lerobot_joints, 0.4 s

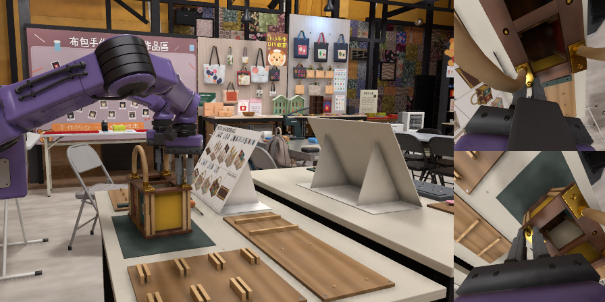R joints 118 34 62 98 -41 -91 26, 509 -132 145, 0 0 -100, -83 56 1, 17. L joints 116 23 65 91 -39 -90 -38, 514 67 144, 0 -1 -100, -83 56 -1, 15. Torso joints 685. Base. Camera 143 -1082 363, 46 88 -14, 89 -46 0
{"right_j1.pos": 118.2, "right_j2.pos": 34.1, "right_j3.pos": 61.8, "right_j4.pos": 97.8, "right_j5.pos": -40.7, "right_j6.pos": -91.1, "right_j7.pos": 26.5, "right_grip.pos": 18, "left_j1.pos": 115.7, "left_j2.pos": 23.3, "left_j3.pos": 64.6, "left_j4.pos": 91.0, "left_j5.pos": -39.3, "left_j6.pos": -90.4, "left_j7.pos": -38.1, "left_grip.pos": 16, "t1.pos": 685.0, "forward.pos": 0.0, "left.pos": 0.0, "turn_left.pos": 0.0}

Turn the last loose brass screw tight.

{"right_j1.pos": 108.7, "right_j2.pos": 37.4, "right_j3.pos": 73.8, "right_j4.pos": 97.8, "right_j5.pos": -44.7, "right_j6.pos": -100.5, "right_j7.pos": -27.9, "right_grip.pos": 16, "left_j1.pos": 125.6, "left_j2.pos": 17.4, "left_j3.pos": 51.7, "left_j4.pos": 90.9, "left_j5.pos": -30.9, "left_j6.pos": -80.1, "left_j7.pos": 13.5, "left_grip.pos": 16, "t1.pos": 684.2, "forward.pos": 0.1, "left.pos": 0.0, "turn_left.pos": 0.0}
